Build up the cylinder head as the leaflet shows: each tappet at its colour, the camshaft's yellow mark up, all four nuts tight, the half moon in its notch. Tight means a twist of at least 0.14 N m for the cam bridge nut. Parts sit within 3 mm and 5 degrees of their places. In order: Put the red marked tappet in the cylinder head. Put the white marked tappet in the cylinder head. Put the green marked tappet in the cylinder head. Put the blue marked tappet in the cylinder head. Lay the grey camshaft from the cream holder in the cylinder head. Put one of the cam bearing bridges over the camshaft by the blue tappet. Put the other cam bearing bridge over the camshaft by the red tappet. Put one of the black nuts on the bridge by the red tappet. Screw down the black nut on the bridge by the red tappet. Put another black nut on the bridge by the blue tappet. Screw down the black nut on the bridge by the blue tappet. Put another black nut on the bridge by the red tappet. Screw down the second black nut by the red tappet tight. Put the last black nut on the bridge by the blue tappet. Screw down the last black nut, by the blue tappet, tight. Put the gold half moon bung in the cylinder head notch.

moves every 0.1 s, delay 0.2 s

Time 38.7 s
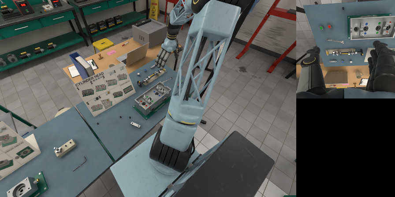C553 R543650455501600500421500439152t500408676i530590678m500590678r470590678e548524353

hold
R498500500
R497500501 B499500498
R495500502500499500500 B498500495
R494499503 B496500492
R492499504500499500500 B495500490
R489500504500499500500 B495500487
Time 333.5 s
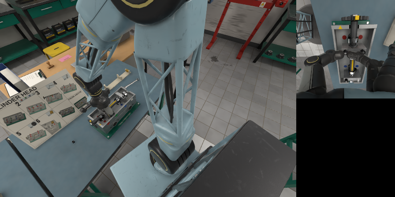C553 R441661349500600500427500569006t500484657i530622659m500513661r470618663e506506305

R500500499500544500500i500492506r500493505
R500500499499544500500i500492505
R500500499499543500500i500492505r500495503
R500500499500543500500i500492505
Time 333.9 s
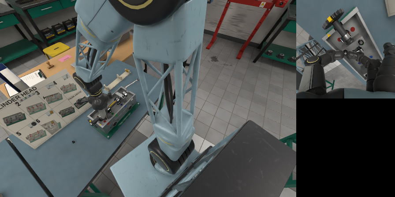C553 R441661349500600500491500600006t500485658i530611667m500513661r470610669e506506304

R500500499500544499500i500492504r500495503
R500500499500544499500i500492504r500495503
R500500499500543500500t500505497i500493504
R500500499500543500500
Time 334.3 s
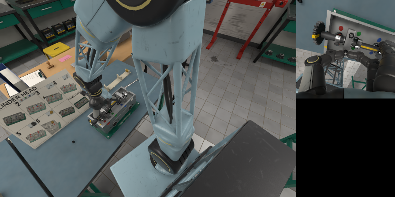C553 R441661349500600500552500586006t500485658i530601673m500513661r470604672e505506304

R500500499500543500500i500495503r500498501
R500500499500543500500
R500500499500544500500
R499500499499544500500
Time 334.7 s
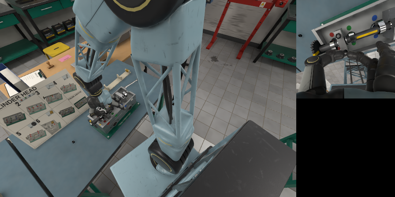C553 R441661349500600500589500546006t500485658i530596676m500513661r470602674e505506303

R499500499499543500500m500489493r500499500
R499500499500532500500
R499500499500516499500t500505498r500498501
Rr500497501
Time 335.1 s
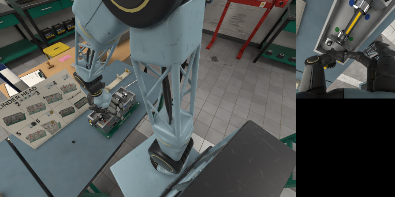C553 R441661349500600500598500482006t500485658i530594676m500513661r470600674e504506302

R499500499500499500500
hold
R500500500500500500500m500488493r500497501
hold
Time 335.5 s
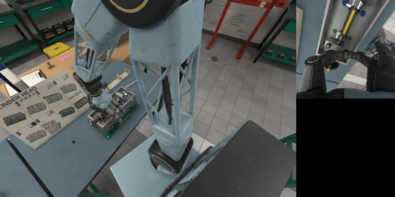C553 R441661349500600500598500478005t500485658i530594676m500513661r470597675e504506302

hold
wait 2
Rt500503499m500493496
R499500499500497500500t500501500m500499500
R499500499500483500500t500499500m500501500
